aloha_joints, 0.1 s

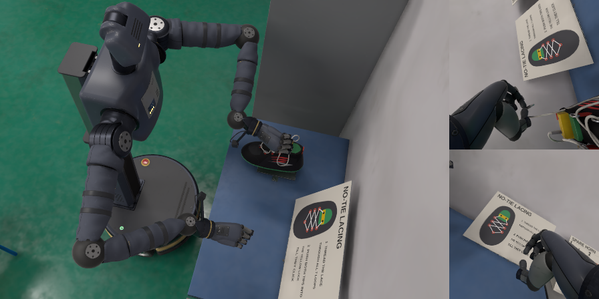R joints 21 79 -50 120 -11 -31 98, 527 -322 170, 49 17 -86, 87 -1 50, 5, tips 18 33 107, 18 61 108, 6 44 74, -10 40 66, -21 39 60. L joints 84 22 -110 106 -6 -75 45, 626 30 246, 81 41 -41, -53 81 -25, 0, tips 18 -37 106, 19 -52 108, 7 -44 67, -10 -42 60, -21 -41 54. Torso joints 758. Base. Camera 519 -818 1637, -8 48 -87, 97 23 4
[1.473, 0.384, -1.918, 1.853, -0.101, -1.310, 0.782, 0.00, 0.018, -0.037, 0.106, 0.019, -0.052, 0.108, 0.007, -0.044, 0.067, -0.010, -0.042, 0.060, -0.021, -0.041, 0.054, 0.370, 1.378, -0.879, 2.102, -0.197, -0.547, 1.714, 0.05, 0.018, 0.033, 0.107, 0.018, 0.061, 0.108, 0.006, 0.044, 0.074, -0.010, 0.040, 0.066, -0.021, 0.039, 0.060, 0.758, 0.000, 0.000, 0.000]

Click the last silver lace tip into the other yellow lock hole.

[1.506, 0.405, -1.977, 1.859, -0.101, -1.263, 0.680, 0.01, 0.018, -0.039, 0.105, 0.020, -0.050, 0.107, 0.007, -0.044, 0.066, -0.010, -0.042, 0.059, -0.021, -0.041, 0.054, 0.371, 1.378, -0.880, 2.102, -0.196, -0.548, 1.712, 0.05, 0.018, 0.032, 0.107, 0.018, 0.061, 0.108, 0.006, 0.044, 0.074, -0.010, 0.040, 0.066, -0.022, 0.039, 0.059, 0.758, 0.000, 0.000, 0.000]
